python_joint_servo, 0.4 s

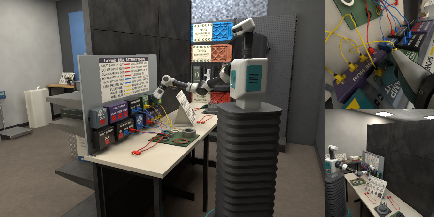R joints 38 49 57 -124 76 75, 553 -537 1063, 36 -52 -77, 42 83 -36, 16, tips 16 25 124, 15 68 125, 7 44 71, -10 41 62, -22 40 57. Torso joints 456. Base. Camera 592 1470 1453, -5 -98 -21, -100 5 -2
arm.servo_j([0.656, 0.861, 1.001, -2.157, 1.321, 1.302])
arm.gripper.move(0.016)
arm.move_thumb(0.016, 0.025, 0.124)
arm.move_index(0.015, 0.068, 0.125)
arm.move_middle(0.007, 0.044, 0.071)
arm.move_ring(-0.010, 0.041, 0.062)
arm.move_little(-0.022, 0.040, 0.057)
torso.move(0.456)
base.move(0.000, 0.000, 0.000)

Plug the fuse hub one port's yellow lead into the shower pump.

arm.servo_j([0.578, 0.912, 1.137, -2.100, 1.345, 1.391])
arm.gripper.move(0.017)
arm.move_thumb(0.015, 0.024, 0.124)
arm.move_index(0.015, 0.069, 0.125)
arm.move_middle(0.007, 0.044, 0.073)
arm.move_ring(-0.010, 0.041, 0.064)
arm.move_little(-0.022, 0.040, 0.058)
